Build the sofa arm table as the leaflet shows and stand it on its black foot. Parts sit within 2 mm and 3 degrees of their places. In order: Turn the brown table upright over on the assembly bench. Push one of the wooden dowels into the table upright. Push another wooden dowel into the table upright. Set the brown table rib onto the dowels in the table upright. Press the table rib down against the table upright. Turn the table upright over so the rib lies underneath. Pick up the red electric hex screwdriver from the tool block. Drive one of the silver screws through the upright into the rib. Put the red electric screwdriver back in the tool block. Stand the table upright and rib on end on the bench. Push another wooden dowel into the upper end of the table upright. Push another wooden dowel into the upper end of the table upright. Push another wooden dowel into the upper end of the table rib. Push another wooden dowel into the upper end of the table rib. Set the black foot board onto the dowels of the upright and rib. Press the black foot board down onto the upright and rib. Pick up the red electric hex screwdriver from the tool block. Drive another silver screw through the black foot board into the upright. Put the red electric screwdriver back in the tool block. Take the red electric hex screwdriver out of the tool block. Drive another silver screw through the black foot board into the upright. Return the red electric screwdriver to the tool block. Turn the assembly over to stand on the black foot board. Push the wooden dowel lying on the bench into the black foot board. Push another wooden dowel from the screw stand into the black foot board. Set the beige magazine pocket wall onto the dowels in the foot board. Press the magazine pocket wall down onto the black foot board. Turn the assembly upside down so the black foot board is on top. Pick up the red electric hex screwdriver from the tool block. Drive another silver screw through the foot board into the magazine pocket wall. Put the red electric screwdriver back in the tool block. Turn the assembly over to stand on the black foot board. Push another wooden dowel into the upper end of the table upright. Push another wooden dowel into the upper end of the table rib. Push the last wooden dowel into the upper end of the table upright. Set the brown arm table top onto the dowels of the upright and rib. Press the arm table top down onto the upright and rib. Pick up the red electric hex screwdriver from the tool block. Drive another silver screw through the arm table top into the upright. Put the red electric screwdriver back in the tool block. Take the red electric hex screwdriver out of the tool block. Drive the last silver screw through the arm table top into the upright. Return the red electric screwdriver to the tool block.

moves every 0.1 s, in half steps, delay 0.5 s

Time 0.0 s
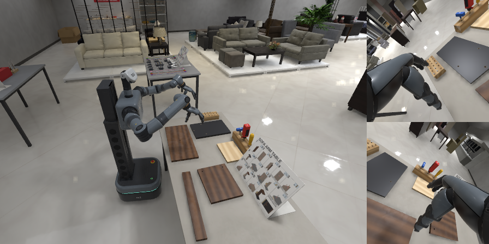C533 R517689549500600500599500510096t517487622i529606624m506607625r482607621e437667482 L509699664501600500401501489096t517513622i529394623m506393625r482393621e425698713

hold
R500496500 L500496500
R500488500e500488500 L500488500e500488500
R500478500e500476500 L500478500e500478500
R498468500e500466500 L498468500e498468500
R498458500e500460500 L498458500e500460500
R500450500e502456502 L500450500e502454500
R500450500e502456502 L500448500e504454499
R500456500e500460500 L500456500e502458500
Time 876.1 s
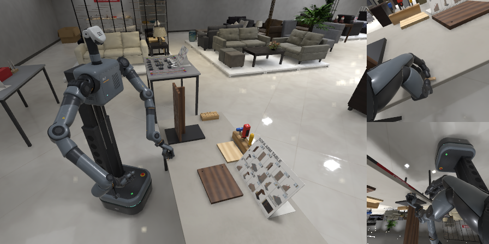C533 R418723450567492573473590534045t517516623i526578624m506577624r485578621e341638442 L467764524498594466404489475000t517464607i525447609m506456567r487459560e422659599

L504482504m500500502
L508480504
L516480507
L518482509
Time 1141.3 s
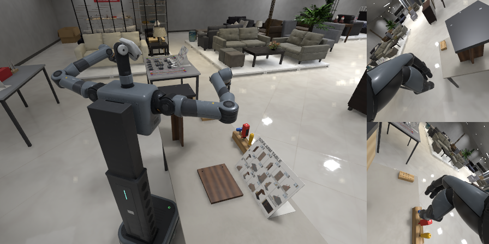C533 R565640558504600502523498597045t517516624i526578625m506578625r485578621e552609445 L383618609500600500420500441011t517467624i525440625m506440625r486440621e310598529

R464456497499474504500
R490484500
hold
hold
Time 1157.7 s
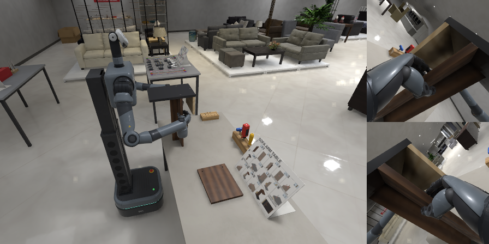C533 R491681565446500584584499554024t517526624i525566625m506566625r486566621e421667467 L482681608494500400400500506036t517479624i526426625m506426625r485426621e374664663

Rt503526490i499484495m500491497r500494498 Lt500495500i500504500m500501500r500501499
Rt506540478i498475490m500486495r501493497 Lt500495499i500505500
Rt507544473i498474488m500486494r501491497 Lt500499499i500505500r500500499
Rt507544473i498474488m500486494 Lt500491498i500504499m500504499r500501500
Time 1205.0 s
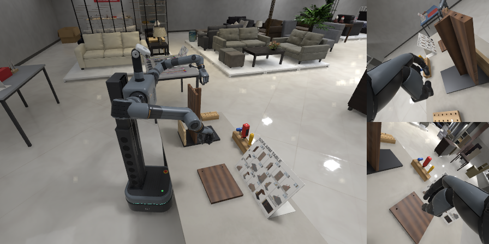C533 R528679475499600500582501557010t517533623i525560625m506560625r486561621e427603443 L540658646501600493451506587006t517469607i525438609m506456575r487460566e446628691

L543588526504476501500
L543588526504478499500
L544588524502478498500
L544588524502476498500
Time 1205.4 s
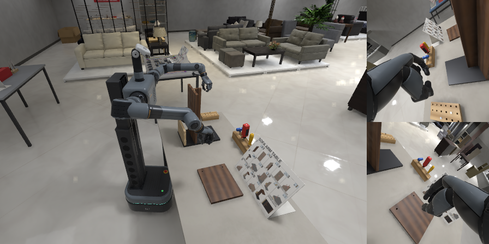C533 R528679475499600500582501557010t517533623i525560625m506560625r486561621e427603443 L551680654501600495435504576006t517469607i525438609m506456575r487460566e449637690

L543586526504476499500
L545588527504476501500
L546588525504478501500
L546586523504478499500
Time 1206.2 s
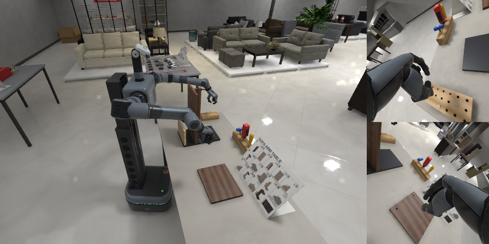C533 R528679475499600500582501557010t517533623i525560625m506560625r486561621e427603443 L568716666500600498413500550006t517469607i525438609m506456575r487460566e460655683

L503550497
L501536496
L500518498
L502506498
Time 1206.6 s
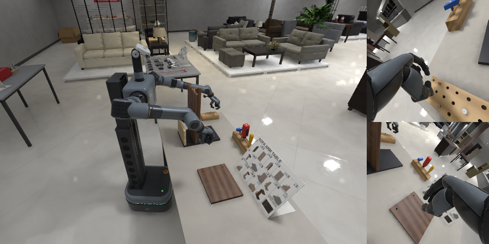C533 R528679475499600500582501557010t517533623i525560625m506560625r486561621e427603443 L577735672499600500407499536006t517469607i525438609m506456575r487460566e469664674

hold
hold
hold
L498500498
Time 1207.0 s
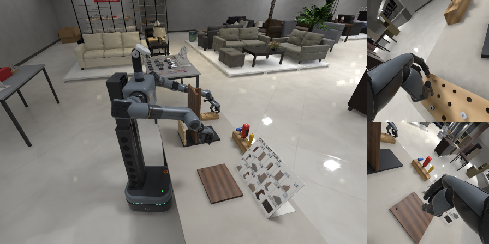C533 R528679475499600500582501557010t517533623i525560625m506560625r486561621e427603443 L577745672500600500406500535006t517469607i525438609m506456575r487460566e473669668

L497510495
L497520495e503502497
L499524496e508502492
L500520498
L500514498
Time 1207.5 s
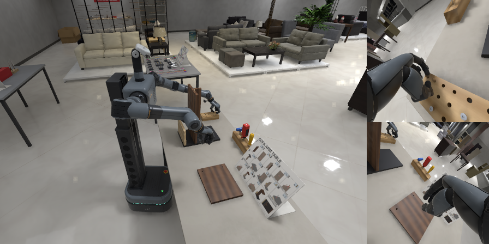C533 R528679475499600500582501557010t517533623i525560625m506560625r486561621e427603443 L578745672500600500406500535006t517469607i525438609m506456575r487460566e473669668

L500510500
L500508500
L500508500
L500506500
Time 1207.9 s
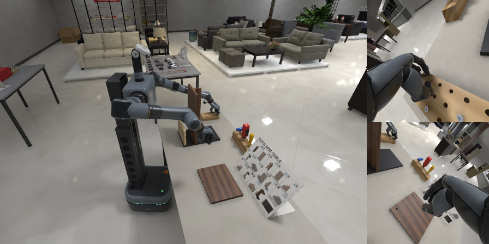C533 R528679475499600500582501557010t517533623i525560625m506560625r486561621e427603443 L577750671500600500406500535006t517469607i525438609m506456575r487460566e474670667

hold
hold
L498502502t500497501i500502501
L498500502t500494501i500504501
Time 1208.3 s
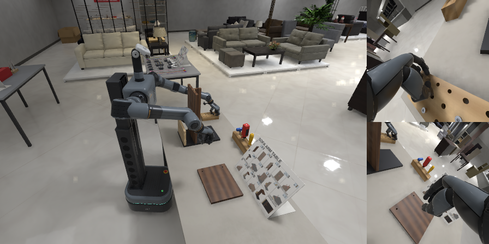C533 R528679475499600500582501557010t517533623i525560625m506560625r486561621e427603443 L578752671500600500406500535005t517469607i525438609m506456575r487460566e475671665

L498500502i500505500
L498500500t500496500i500505500
Lt500497500i500505500
Lt500501499i500501499
Lt501499498i500502498m500500498r500500498
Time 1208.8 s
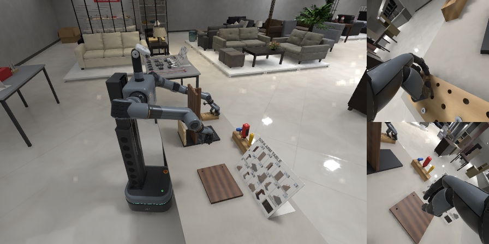C533 R528679475499600500582501557010t517533623i525560625m506560625r486561621e427603443 L578752671500600500406500535005t517469607i525439609m506456575r487460566e475671665

Lt501498498m500500497r500500497
Lt501496498i500504498
Lm500500497r500500497
Lm500500497r500500497
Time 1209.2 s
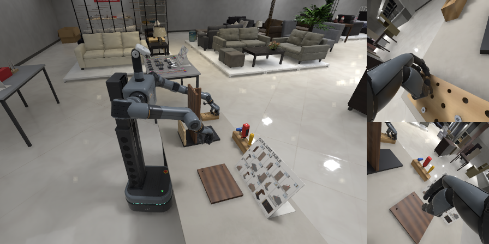C533 R528679475499600500582501557010t517533623i525560625m506560625r486561621e427603443 L577751671500600500406500535000t517464608i525444610m506456575r487460566e475671665

Li500503499m500500497
Lm500500497r500500497
Lm500500497
L500496500
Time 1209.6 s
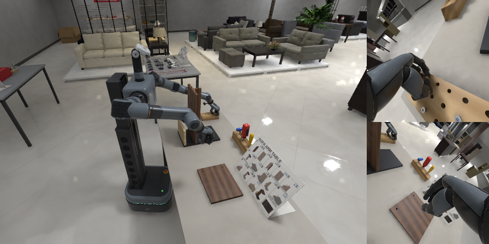C533 R528679475499600500582501557010t517533623i525560625m506560625r486561621e427603443 L577752671500600500406500535000t517464607i525445608m506456572r487460564e475671665

L500494500m500500498r500499499
L500492502
L500492500
L500494500r500499499
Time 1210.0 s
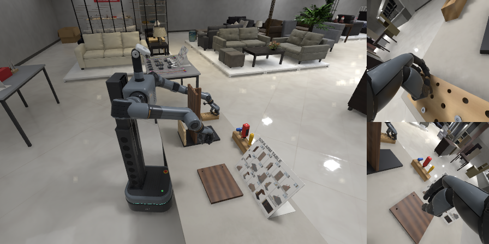C533 R528679475499600500582501557010t517533623i525560625m506560625r486561621e427603443 L577752671500600500406500535000t517464607i525445608m506456568r487460561e475671665

hold
hold
hold
L500494500
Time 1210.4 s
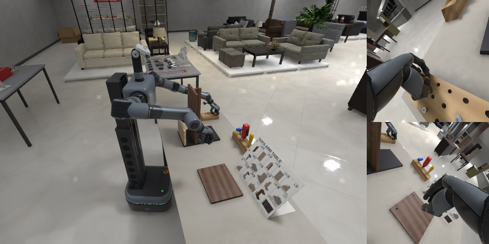C533 R528679475499600500582501557010t517533623i525560625m506560625r486561621e427603443 L577751671500600500406500535000t517464607i525445609m506456566r487459559e474670666

L500488500
L500482500
L500478500
L500468500
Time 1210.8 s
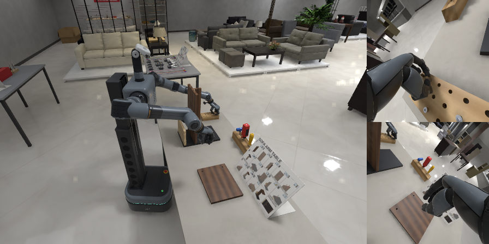C533 R528679475499600500582501557010t517533623i525560625m506560625r486561621e427603443 L577750671500600500406500535000t517464607i525445609m506456566r487458558e474670666

L498458500
L497448497
L493436496500504500500
L484424488500510502500
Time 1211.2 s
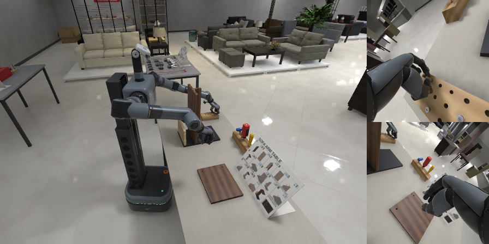C533 R528679475499600500582501557010t517533623i525560625m506560625r486561621e427603443 L577747671500600500406500535000t517464607i525445609m506456566r487458558e473669667

L474416480500514502500
L469412474500518500500
L465414474498522502500e470452534
L463412473498522502500
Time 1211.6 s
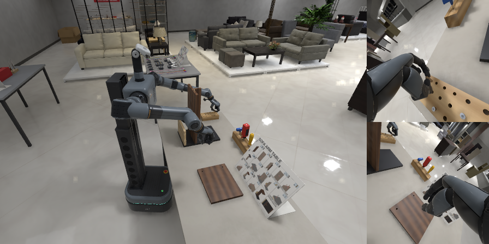C533 R528679475499600500582501557010t517533623i525560625m506560625r486561621e427603443 L577739671500600500406500535000t517464607i525445609m506456566r487458558e470666672

L463412473498522502500
L464412471498522502500
L465412472500522502500
L465412472500522502500
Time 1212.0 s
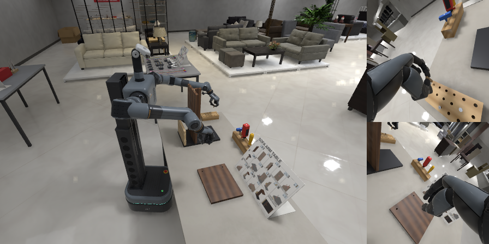C533 R528679475499600500582501557010t517533623i525560625m506560625r486561621e427603443 L572721667500600501410500545000t517464607i525445609m506456566r487458558e463659680

L465412472498522502500
L465412474498522502500
L467412474498520502500
L465410472498522502500
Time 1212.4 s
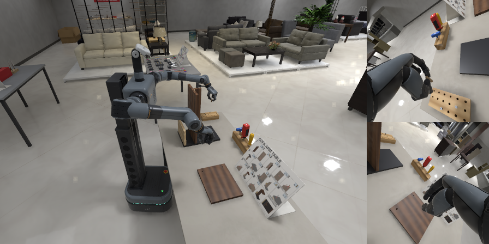C533 R528679475499600500582501557010t517533623i525560625m506560625r486561621e427603443 L564701661501600501419500559000t517464607i525445609m506456566r487458558e457648686

L465412472498522502500e495462503
L465410472500522500500
L465412472500522500500
L465412472498522502500
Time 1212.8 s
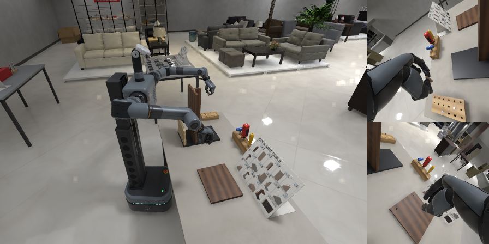C533 R528679475499600500582501557010t517533623i525560625m506560625r486561621e427603443 L556682654500600501430499571000t517464607i525445609m506456566r487458558e454640689

L467412472498520502500
L466412470498522502500
L466416461500524502500
L466424449500526502500
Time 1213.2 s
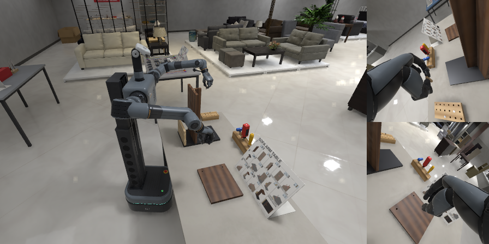C533 R528679475499600500582501557010t517533623i525560625m506560625r486561621e427603443 L547661647501600501444499583000t517464607i525445609m506456566r487458558e452630690

L469436438498526502500
L472454426498526502500t501498500i500503498
L475472420500526500500
L480488415500524500500e549504476
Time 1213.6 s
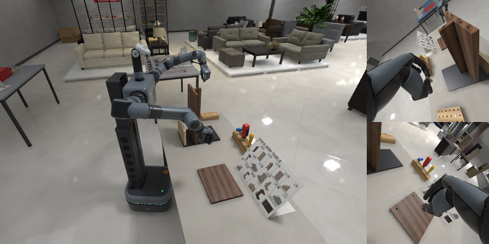C533 R528679475499600500582501557010t517533623i525560625m506560625r486561621e427603443 L539642640500600501458500591000t517464607i525445609m506456566r487458558e455627688

L483500412500522502500e545508475
L483506412498522500500
L485508412498522500500
L488514419498520500500
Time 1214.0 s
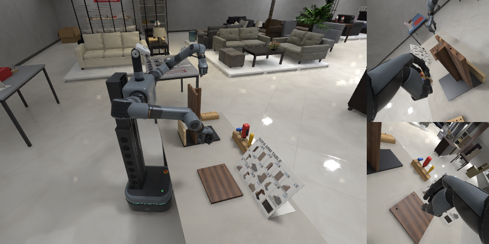C533 R528679475499600500582501557010t517533623i525560625m506560625r486561621e427603443 L533630628500600500474500597000t517464607i525445608m506456566r487458558e462627686

L488520427500516500500
L492528455500510500500t501496499
L496532483
L498522500
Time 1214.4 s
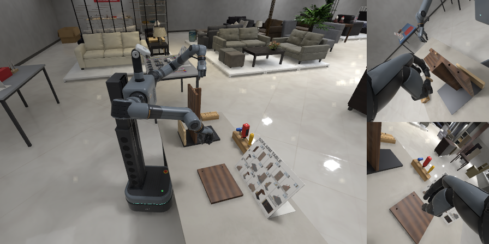C533 R528679475499600500582501557010t517533623i525560625m506560625r486561621e427603443 L529630609500600501492499600000t517464608i525445608m506456566r487458558e473629680

L499506504498500500500
L500500502
hold
hold
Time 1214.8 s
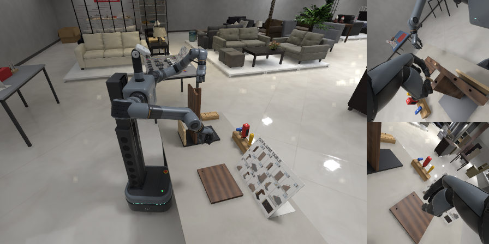C533 R528679475499600500583501557010t517533623i525560625m506560625r486561621e427603443 L527634594500600501504499600000t517464608i525445608m506456566r487458558e481632674

hold
L500506502
L498512502
L498510500
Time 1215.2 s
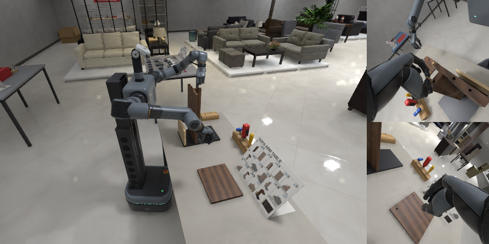C533 R528679475499600500582501557010t517533623i525560625m506560625r486561621e427603443 L527637594500600500505500600000t517464608i525445608m506456566r487458558e480633675

hold
hold
hold
L500502500
